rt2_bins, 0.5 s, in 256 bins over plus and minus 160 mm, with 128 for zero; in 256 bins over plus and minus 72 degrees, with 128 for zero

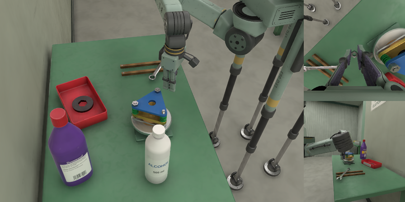R 533 66 92, 0 0 -100, 71 70 0, 17. Base. Camera 847 765 816, -22 -64 -73, -95 31 2

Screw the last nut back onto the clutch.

0 137 184 171 128 128 224 229 128 128 128
